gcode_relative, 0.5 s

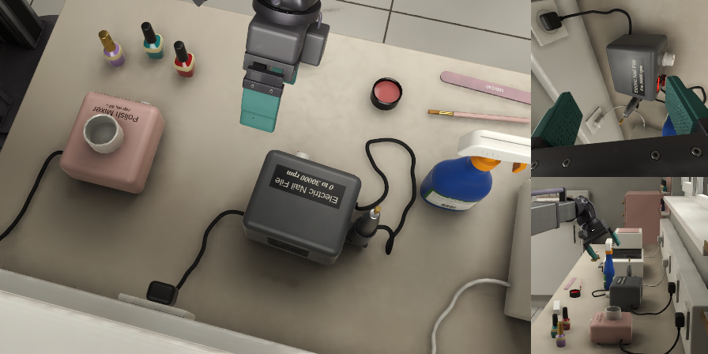R 720 -259 243, -3 -51 -86, 3 86 -51, 94. Camera 797 -535 818, -9 29 -95, 97 25 -2

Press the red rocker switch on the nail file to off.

G91 G1 X88.3 Y15.2 Z38.8 A-18.0 B0.6 C-1.2 S94.0
